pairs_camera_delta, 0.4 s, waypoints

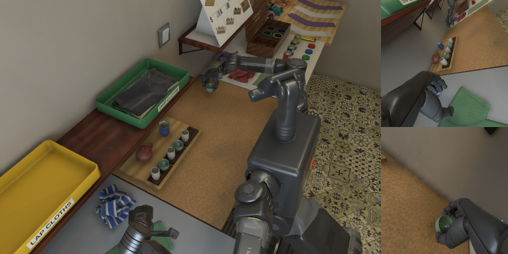R 110 -224 1588, -3 68 73, -87 -38 32, 42, tips 15 19 124, 21 75 125, 4 78 126, -13 72 122, -27 73 109. L -141 336 959, -1 62 79, 8 78 -62, 46, tips 15 -16 124, 21 -77 125, 4 -78 125, -13 -78 122, -28 -80 109. Base. Camera 1047, 0 -70 -72

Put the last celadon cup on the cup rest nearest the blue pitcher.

R: position x=-13 y=+42 z=-50 rotation rx=-0.1 ry=-0.6 rz=-0.9 grip=-16 thumb thumb_x=+0 thumb_y=+8 thumb_z=-1 index index_x=+0 index_y=-3 index_z=+0 middle middle_x=+0 middle_y=-5 middle_z=-1 ring ring_x=+0 ring_y=+0 ring_z=+0 little little_x=+0 little_y=+0 little_z=+0 | L: position x=+0 y=+0 z=+0 rotation rx=+0.1 ry=+0.0 rz=+0.0 grip=+1 thumb thumb_x=+0 thumb_y=+0 thumb_z=+0 index index_x=+0 index_y=+0 index_z=+0 middle middle_x=+0 middle_y=+0 middle_z=+0 ring ring_x=+0 ring_y=+0 ring_z=+0 little little_x=+0 little_y=+0 little_z=+0 | base forward=+0 left=+0 turn_left=+0.0
